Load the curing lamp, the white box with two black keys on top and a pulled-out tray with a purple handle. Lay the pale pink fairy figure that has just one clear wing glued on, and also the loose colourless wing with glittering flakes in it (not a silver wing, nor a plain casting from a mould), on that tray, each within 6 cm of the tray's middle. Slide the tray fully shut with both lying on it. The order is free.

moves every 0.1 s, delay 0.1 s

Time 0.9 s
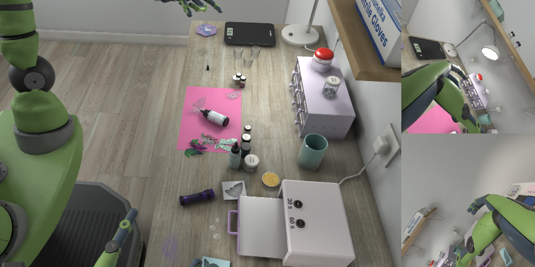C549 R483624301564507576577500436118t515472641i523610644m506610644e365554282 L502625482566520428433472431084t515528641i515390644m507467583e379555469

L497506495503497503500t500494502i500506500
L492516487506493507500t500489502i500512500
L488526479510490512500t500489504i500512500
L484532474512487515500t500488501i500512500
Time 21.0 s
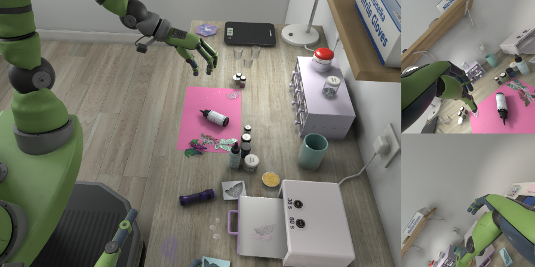C549 R483624301564507577577500436118t515472641i523610644m506610644e365555282 L500654447540591504411538525031t515482647i523437644m506436643e382552461

L506506521506511504500
L508505518506510504500
L508506517505510504500
L509507515505510505500
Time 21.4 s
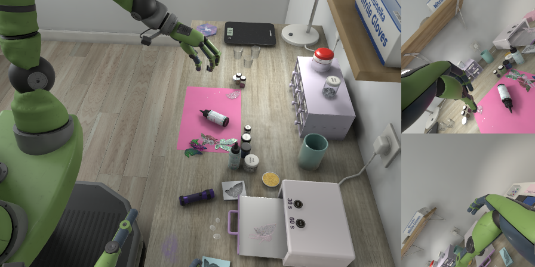C549 R483624301564507576577500436118t515472641i523610644m506610644e365554282 L502656454537593505413532538031t515482647i523437644m506436643e385554466

L511507513504509506500
L512508511504509506500
L512508510504509506500
L514510509504509507500e524508509
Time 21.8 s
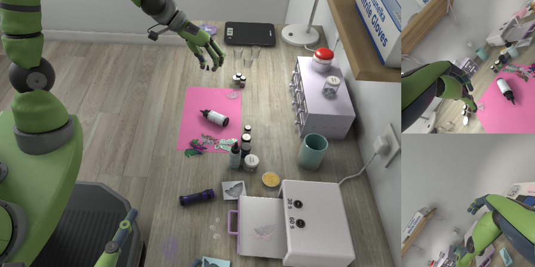C549 R483624301564507576577500436118t515472641i523610644m506610644e365554282 L505658458532595506416525548031t515482647i523437644m506436643e390556470

L517513508504510509500e532510508
L522515508504511511500e539511505
L527520507504514514500e551515503
L532523506504515517500
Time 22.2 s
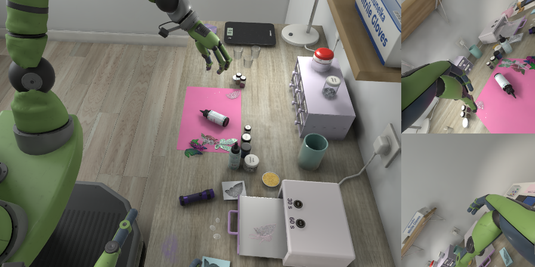C549 R483624301564507576577500436118t515472641i523610644m506610644e365554282 L511662460524597507420516558031t515482647i523437644m506436643e398559473

L535526505505516518500e569524492
L538528504505516519500e574528484
L538529504505516519500e577532476
L538528503505516519500e577537470
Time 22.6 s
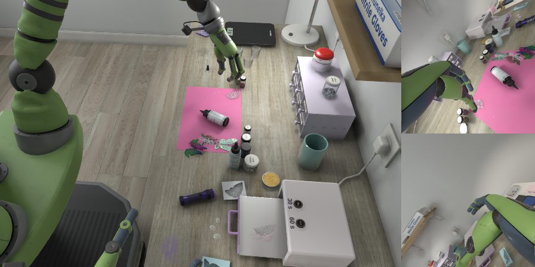C549 R484625301564507576577500436118t515472641i523610644m506610644e365555282 L521671462506599508430498572031t515482647i523437644m506436643e418565472

L530522502504513516500e563533473
L519514500
hold
hold
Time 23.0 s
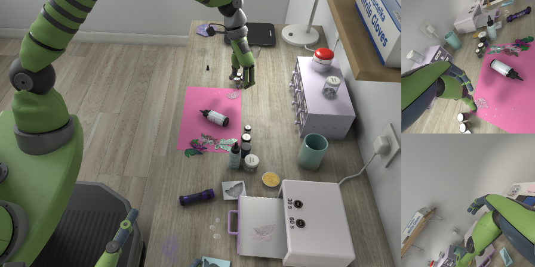C549 R484624301564507576577500436118t515472641i523610644m506610644e364555282 L529678463491599512442485580031t515482647i523437644m506436643e439576464

hold
hold
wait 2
Le502500495
Le504499488
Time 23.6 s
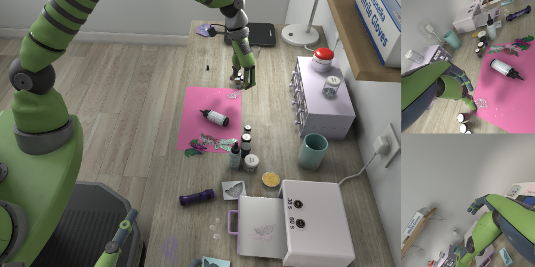C549 R483624301564507576577500436118t515472641i523610644m506610644e365554282 L530678463491599513442484580031t515482647i523437644m506436643e440576463

Le506499480
L500499500e508499476
Le509499474
Le509500474
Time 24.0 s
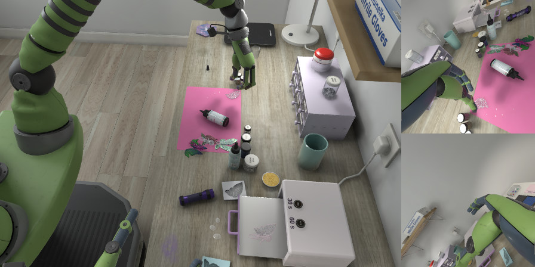C549 R483624301564507576577500436118t515472641i523610644m506610644e364555282 L530678463491599512442485580031t515482647i523437644m506436643e441576458

Le509501473
Le509502472
Le510504471
Le511505470
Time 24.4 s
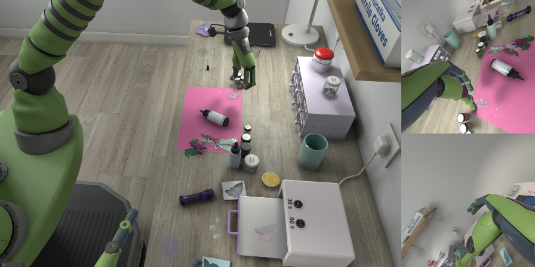C549 R483624301564507576577500436118t515472641i523610644m506610644e365555282 L530678463491599512442485580031t515482647i523437644m506436643e444576450

L499505500e512507473
L498519501e514511482
L498533502e515515492
L498539503e515516500
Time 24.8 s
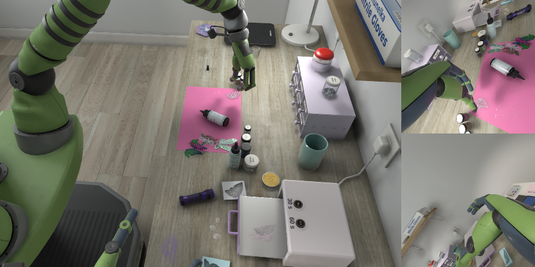C549 R483624301564507576577500436118t515472641i523610644m506610644e365554282 L530681463491599512442485580031t515482647i523437644m506436643e447578442

L497535504
L495525505
L493515508499499499500
L490508512496495497500
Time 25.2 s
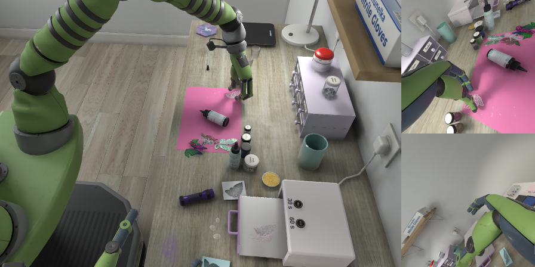C549 R483624301564507576577500436118t515472641i523610644m506610644e365554282 L529692464491599512442484580031t515482647i523437644m506436643e452582442

L488503514494490495500
L487501514494483494500
L487501514496479495500
L487500511497476497500
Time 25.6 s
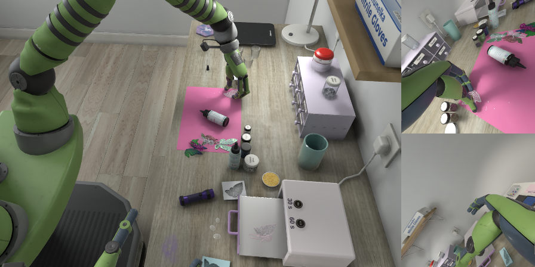C549 R483624301564507576577500436118t515472641i523610644m506610644e365554282 L526693468494600506433491573031t515482647i523436644m506436643e449580447

L487500510499475499500
L486500509500474500500i499500500
L486500508500474500500
L485500508500474500500
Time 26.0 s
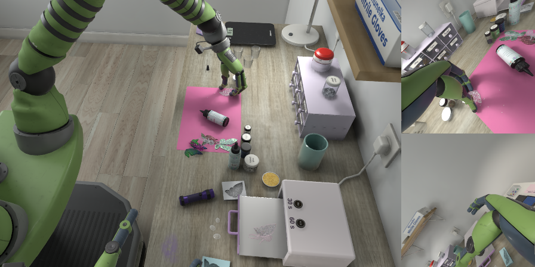C549 R483624301564507576577500436118t515472641i523610644m506610644e365554282 L522693470495600503415494553032t515482647i523436644m506436643e444576448

L484500506500474500500
L484500505501474500500
L482500504501475500500
L479500503500478500500i500501501
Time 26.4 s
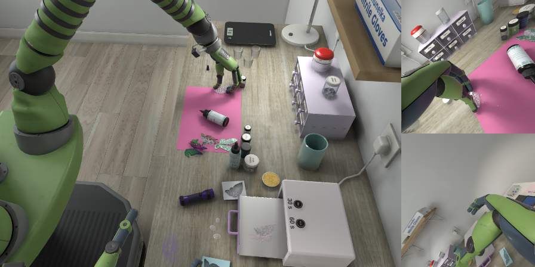C549 R483624301564507576577500436118t515472641i523610644m506610644e365554282 L518693472494600501404494527032t515482647i523435644m506436643e440571446

L474500503500483500500
L468500503
L462500503
L459501503i500503499
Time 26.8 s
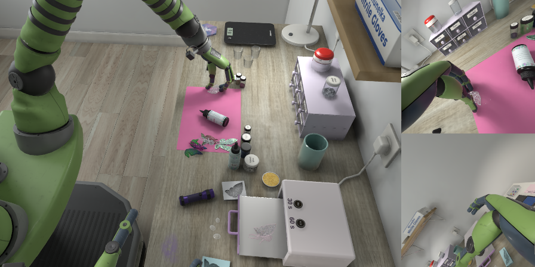C549 R483624301564507577577500436118t515472641i523610644m506610644e365554282 L510693473495600500401495509032t515482647i523435645m506436643e433567447

L458501503
L458500504
L458500504500500501500
L458500504i501501500
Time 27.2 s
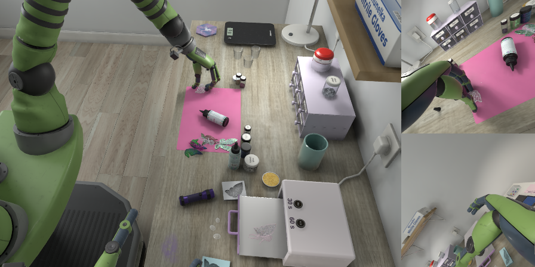C549 R483624301564507577577500436118t515472641i523610644m506610644e365554282 L497693474494600500401494509031t515482647i523437644m506436644e424562453

L460500503500500499500i501500500
L465501502499500496500i500499500e466494526
L469501501499500492500e470495523
L473503501499500488500e479497516
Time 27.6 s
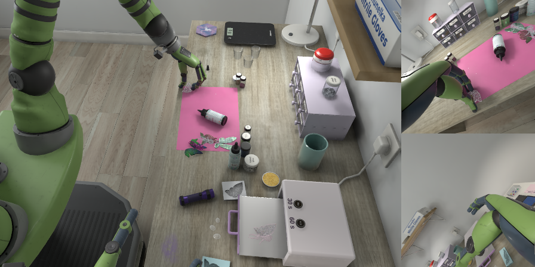C549 R483624301564507577577500436118t515472641i523610644m506610644e365555282 L486693475496600500400496509031t515482647i523437644m506436644e413559460

L475504501499500484500e489498508
L482504503499500485500
L489503503
hold
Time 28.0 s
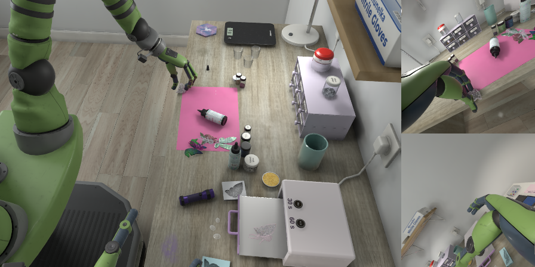C549 R483624301564507576577500436118t515472641i523610644m506610644e365554282 L480694475512599498401512509032t515482647i523435644m506436644e408558464

hold
Lm500501500
hold
Lt500496500i500505500m499500500
Lt500495500m499500500
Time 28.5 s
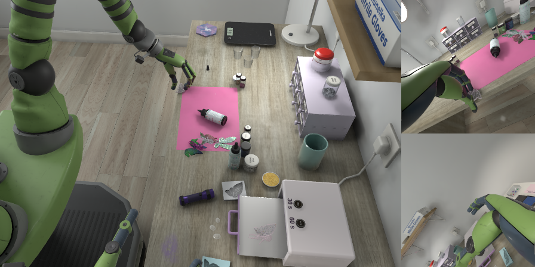C549 R483624301564507576577500436118t515472641i523610644m506610644e365554282 L479694476514599498401515509032t515482647i523435644m506435644e408558465

Lt500495500i500506500m501500500
Lt500495500i499507499m501500500
Lt500495500i499507499
Lt500495500i499508499
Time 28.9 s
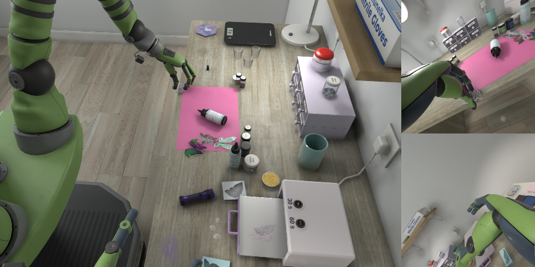C549 R483624301564507576577500436118t515472641i523610644m506610644e365554282 L479694476515599498401515508024t515476647i524438644m506435644e408558465

Lt500501500
L498502500501500501500i499507499
Li499508499
Li499508499
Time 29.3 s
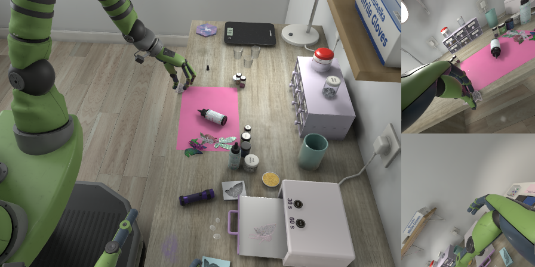C549 R483624301564507576577500436118t515472641i523610644m506610644e365554282 L479694476515599498401515508025t514477647i524439645m506435644e408558465

Li499508499
Li499504499
Lt501495500i499506497m500502499
Lt501491500i499509496m500503499
Lt501489500i498510496m500503499
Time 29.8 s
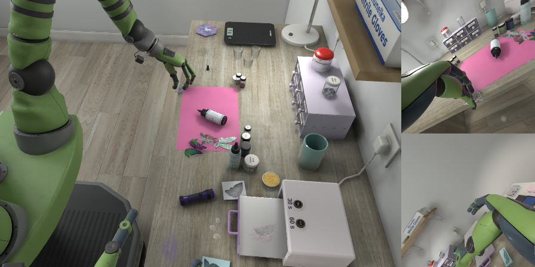C549 R483624301564507576577500436118t515472641i523610644m506610644e365554282 L479694476515599499401515508023t515476647i524441645m506436643e407558465

hold
Lt501490500i498512497m500502500
hold
Lt502490500
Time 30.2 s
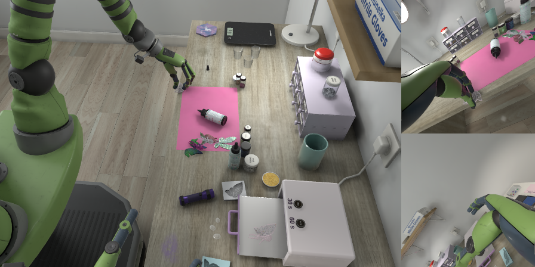C549 R483624301564507576577500436118t515472641i523610644m506610644e365554282 L479694476515599499401515508019t514474646i524441645m506439643e407558465

hold
L499501500
L499494500
L502487499500500500500
L510478497500500497500
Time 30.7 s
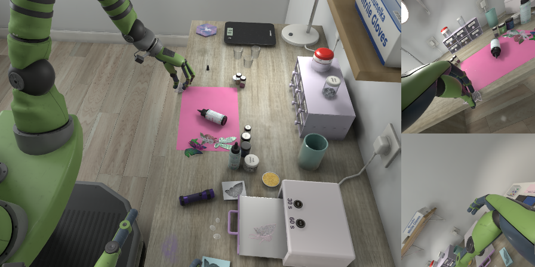C549 R483624301564507576577500436118t515472641i523610644m506610644e365554282 L479694476514599499401514508019t514474646i524441645m506440643e407558465

L518470495499500493500
L524464493499501490500
L524464493499501488500
L518473494
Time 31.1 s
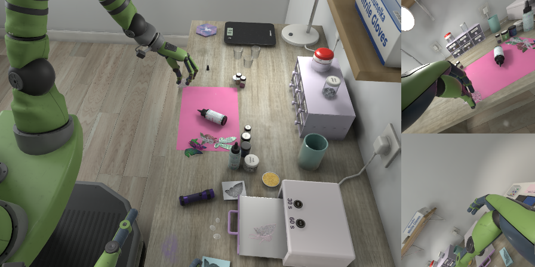C549 R483624301564507576577500436118t515472641i523610644m506610644e365554282 L484686475519598498402519508018t514474646i524441645m506440643e399557468

Lt503490500i498512495
L503494498500500498500
hold
hold
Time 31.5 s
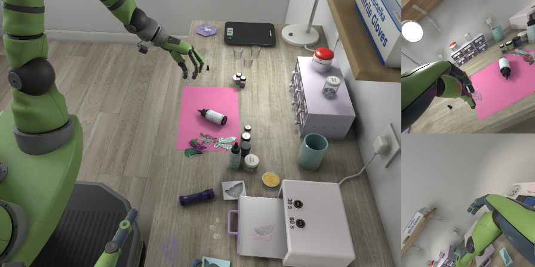C549 R483624301564507576577500436118t515472641i523610644m506610644e365554282 L489679473527596498404527509018t514474646i525441645m506440643e394556469

hold
hold
Lt504490501
hold
hold
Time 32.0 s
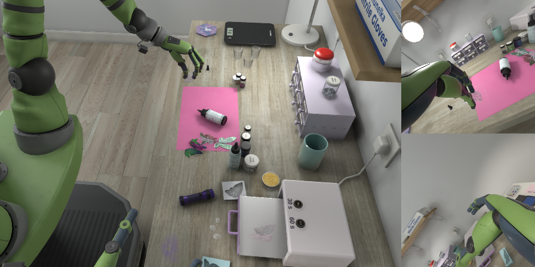C549 R483624301564507576577500436118t515472641i523610644m506610644e365554282 L489679473527596498404527508019t514474646i525442645m506440643e394556469

Lt504494500i497509496m500499500
Lt503496500i498508497m500498500
hold
Lt502494500
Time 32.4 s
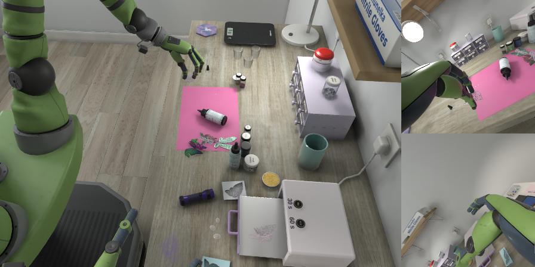C549 R483624301564507576577500436118t515472641i523610644m506610644e365554282 L489679473527596498404527509021t516477647i524442645m506439643e394556469

hold
L499499499
L502494490500498497500
L505487478499496494500
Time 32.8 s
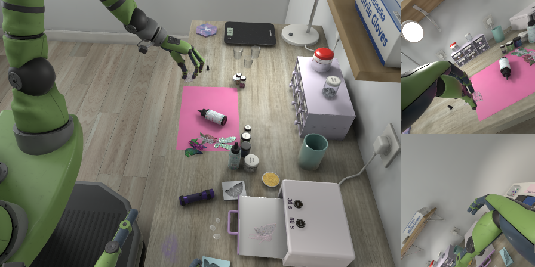C549 R483624301564507576577500436118t515472641i523610644m506610644e365554282 L489679473527596498404527508022t516477647i524442645m506438643e394556469

L509480466499493491500
L515475458499492490500
L519474454499491489500
L523474449498489490500t501492500
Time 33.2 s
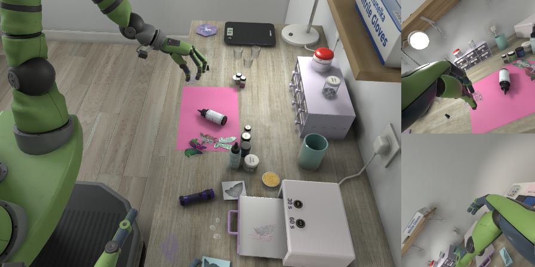C549 R483624301564507576577500436118t515472641i523610644m506610644e365554282 L493673463536593499407536502022t516477647i524442645m506438643e391556470

L525475445497488490500t501491500m500501500
L522477438495487492500t501490500i498509497e520493466
L516480433494487494500t502489500
L506485429491487496500t502489500i498511496m500501500
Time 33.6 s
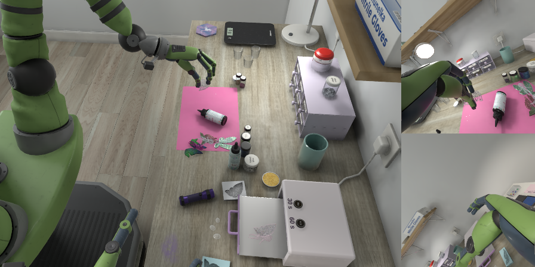C549 R483624301564507576577500436118t515472641i523610644m506610644e365554282 L501666446545589501411545489020t515476646i524442645m506439643e394555465

L498489427489487498500t503488501
L496494428487487500500t503489500
L499497428486487502500
L504498428486487503500
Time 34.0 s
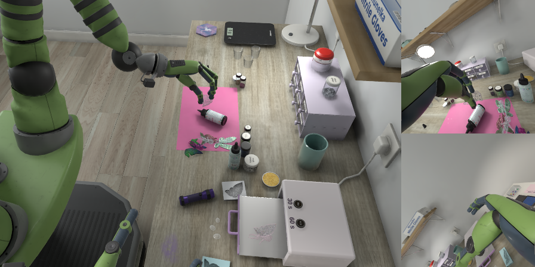C549 R483624301564507576577500436118t515472641i523610644m506610644e365555282 L502662423547588497415544472019t515475647i524442645m506440643e399552451

L509499427486487504500
L513501428487488505500
L517502428489488506500
L520504428491489507500
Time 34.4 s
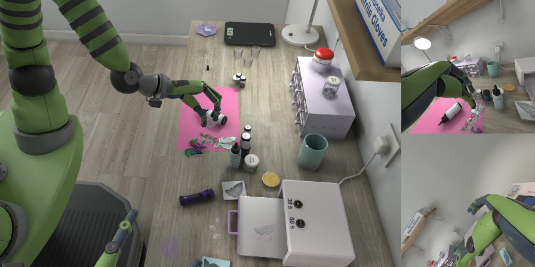C549 R483624301564507576577500436118t515472641i523610644m506610644e365555282 L504662400544589490418535454019t515475646i524441645m506440643e404552433

L523505429493490509500
L527506430496491510500
L530507431498492512500
L533510432500493513500
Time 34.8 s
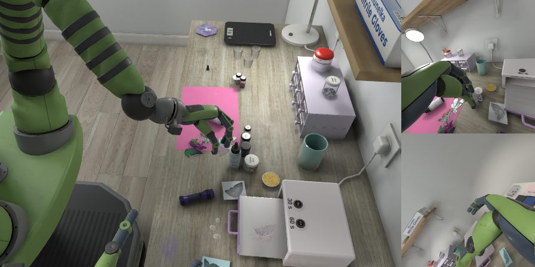C549 R483625301564507576577500436118t515472641i523610644m506610644e365555282 L512664378536592489421524443019t515475646i524441645m506440643e409556413

L534514434500493515500
L536522440500493515500
L537532448500493515500e553551460
L536540461500494514500e551553465
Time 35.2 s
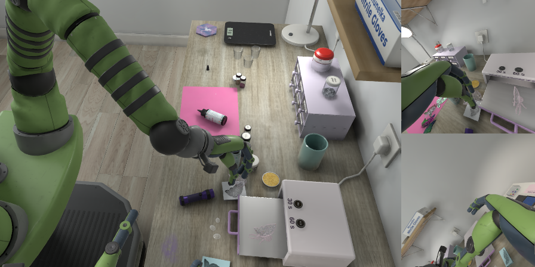C549 R483625301564507576577500436118t515472641i523610644m506610644e365555282 L522669357522597492423512437019t515475646i524441645m506440643e423566399

L533543474500495512500
L526540485500496509500
L519534492500497505500
L512527496
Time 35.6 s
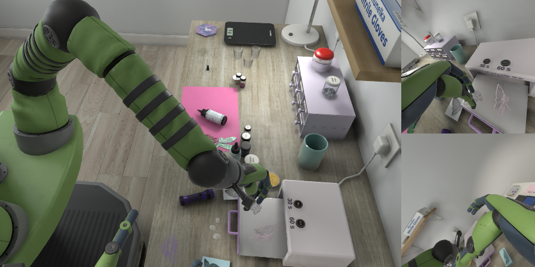C549 R484625301564507576577500436118t515472641i523610644m506610644e364555282 L532682349510599494426503433019t515475646i524441645m506440643e438582389

L507521498t503493500i498510496
L503513500t503496501i498508497m500499501
L501506500499500500500
Lm500499500
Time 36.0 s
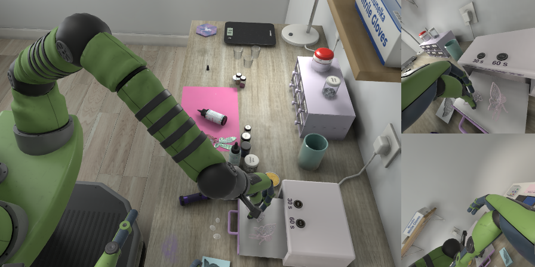C549 R483625301564507576577500436118t515472641i523610644m506610644e364555282 L534689348509599494427502432021t516476647i524442645m506439643e442589387

Lt501494500
hold
hold
hold
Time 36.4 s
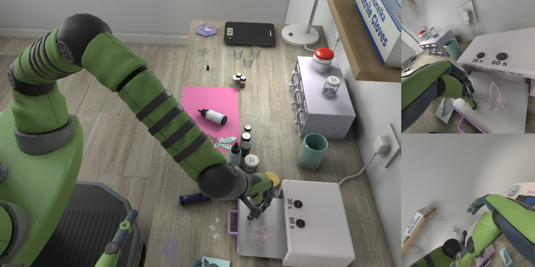C549 R483625301564507576577500436118t515472641i523610644m506610644e364555282 L534689348508599493427502432022t515477647i524442645m506438643e443589387

hold
L499499502
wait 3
Lt501495500i499505498
Lt500498500i500502499
Lt500501500i500499500
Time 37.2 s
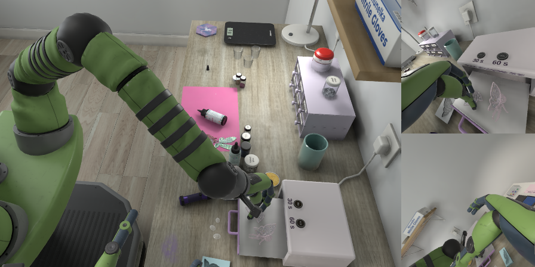C549 R483625301564507576577500436118t515472641i523610644m506610644e364555282 L534689348508599493427502432022t515477647i524442645m506438643e443589387

Li500499500m500498500
Lt500502500i500498500m500497500
Lt500503500i500497500m500497500
Lt500507500i500491499m500493500
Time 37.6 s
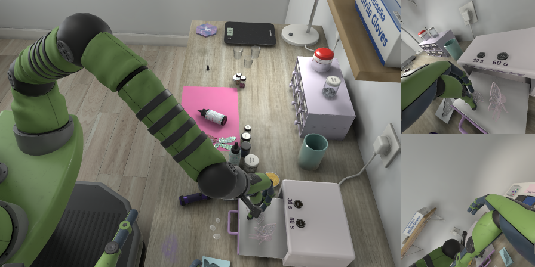C549 R483625301564507576577500436118t515472641i523610644m506610644e364555282 L534689348508599493427502432025t515478647i524440645m506436643e443589387

Lt500508500i499491499
Lm500497501
Li500498500m500501501
hold
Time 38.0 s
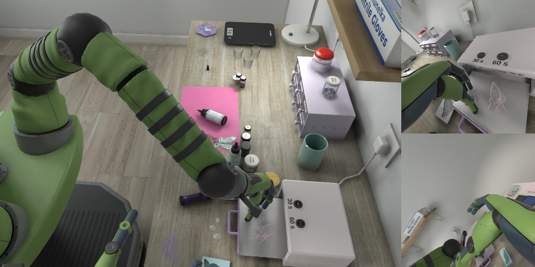C549 R483625301564507576577500436118t515472641i523610644m506610644e364555282 L534689348508599493427502432041t515486647i523431644m506431644e443589387

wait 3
L499498501
L498492501
L497484501
L491475500499499499500
L484469498498498498500
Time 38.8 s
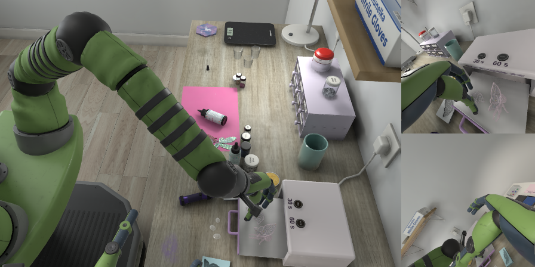C549 R483625301564507576577500436118t515472641i523610644m506610644e364555282 L534688348508599493427502432040t515487647i523431644m506432644e442588388

L467475493495495494500e470472500
L451486488491492491500e458468493
L438497484488489488500
L433503482487488487500
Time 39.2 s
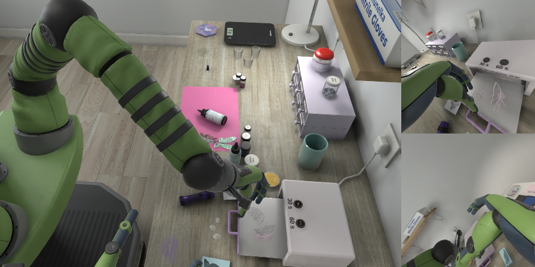C549 R483625301564507577577500436118t515472641i523610644m506610644e364555282 L526680346514598489430502429040t515487647i523431644m506432644e435580388

L436505483488488487500
L443505485489489489500e453486481
L460504490
L477502495496496496500
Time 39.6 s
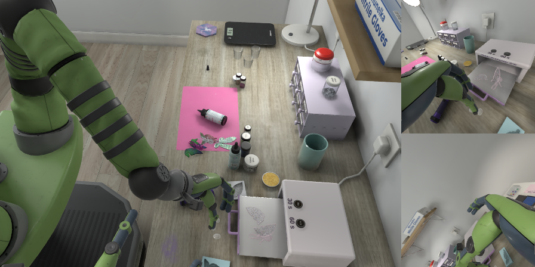C549 R483625301564507577577500436118t515472641i523610644m506610644e365554282 L508681339529593479439501421040t515487647i523431644m506432644e419573383

hold
hold
L499499501
R499499501
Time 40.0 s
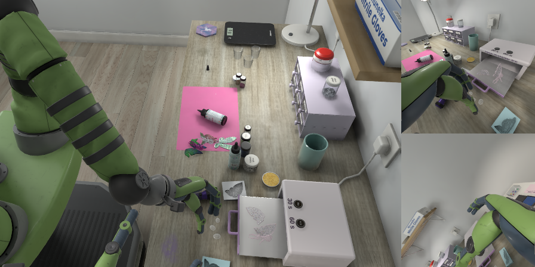C549 R483625301564507576577500436118t515472641i523610644m506610644e365555282 L502682338533591477442500418040t515487647i523431644m506432644e413572381

L501505501
L503517500
L506527500
L509528500
L513522500
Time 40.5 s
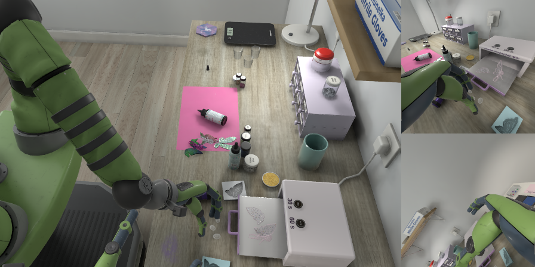C549 R483625301564507576577500436118t515472641i523610644m506610644e365555282 L503687338533592477442500418040t515487647i523431644m506432644e415574379

L518513499
L525506499
L533501498e520515497
L539500498
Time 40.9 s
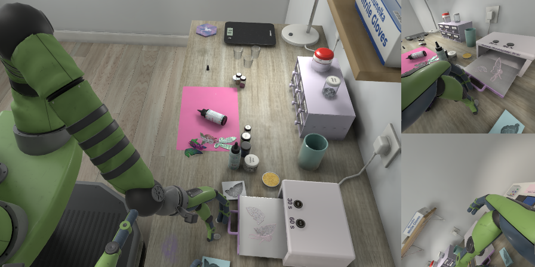C549 R483625301564507576577500436118t515472641i523610644m506610644e365555282 L509692337533592477442500418040t515487647i523431644m506432644e420578376

L543500497
L543499497
L541499497
L537498498
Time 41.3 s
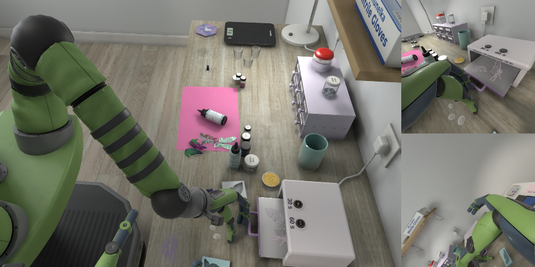C549 R484625301564507576577500436118t515472641i523610644m506610644e365555282 L523692336533592477442500418040t515487647i523432644m506432644e427584376

L532499498i499500500
L525499499
L519499499e510512498
L513499500e506508498
